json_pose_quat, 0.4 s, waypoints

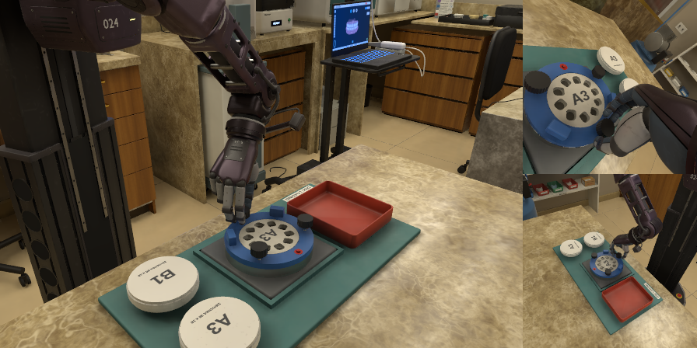R 447 -155 68, 0 1 -100, 5 -100 -1, 29, tips 12 18 104, 20 61 105, 5 60 105, -8 34 55, -18 33 50. Base. Camera 699 -678 427, -34 82 -45, 92 39 0
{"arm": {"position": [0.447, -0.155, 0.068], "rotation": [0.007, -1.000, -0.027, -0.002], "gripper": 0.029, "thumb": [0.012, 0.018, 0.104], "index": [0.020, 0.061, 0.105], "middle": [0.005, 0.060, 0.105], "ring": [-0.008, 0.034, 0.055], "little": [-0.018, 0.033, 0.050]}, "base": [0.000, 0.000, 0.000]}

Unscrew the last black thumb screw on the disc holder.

{"arm": {"position": [0.448, -0.156, 0.068], "rotation": [0.008, -0.952, -0.305, 0.000], "gripper": 0.021, "thumb": [0.012, 0.022, 0.104], "index": [0.020, 0.056, 0.105], "middle": [0.006, 0.057, 0.105], "ring": [-0.008, 0.033, 0.055]}}
